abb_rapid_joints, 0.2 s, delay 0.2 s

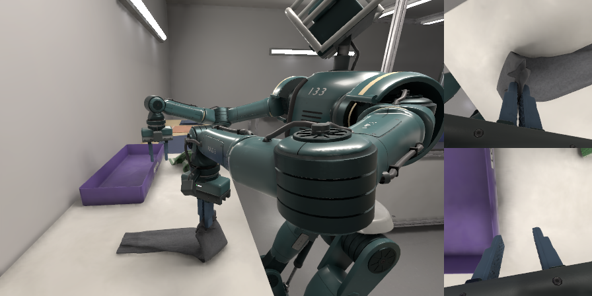R joints 69 29 -53 69 62 -107 107, 572 -239 982, -1 0 -100, -98 -22 1, 42. L joints 86 39 -96 112 85 -84 126, 405 129 945, -1 0 -100, 79 -62 -1, 5. Torso joints 431. Base. Camera 422 587 1276, -11 -95 -30, -99 11 1
T_ROB_R: MoveAbsJ [68.5,29.3,-52.7,69.3,62.3,-106.9,107.1], vmax, fine, tool0;
T_ROB_R: g_MoveTo 42.4;
T_ROB_L: MoveAbsJ [86.4,38.9,-95.8,112.1,84.7,-83.9,125.6], vmax, fine, tool0;
T_ROB_L: g_MoveTo 4.7;
Set_torso [430.7];
Set_base [0.0,0.0,0.0];

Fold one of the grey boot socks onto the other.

T_ROB_L: MoveAbsJ [83.0,32.0,-96.1,100.2,82.3,-81.5,129.5], vmax, fine, tool0;
T_ROB_L: g_MoveTo 0.0;
Set_base [-0.1,0.1,0.0];
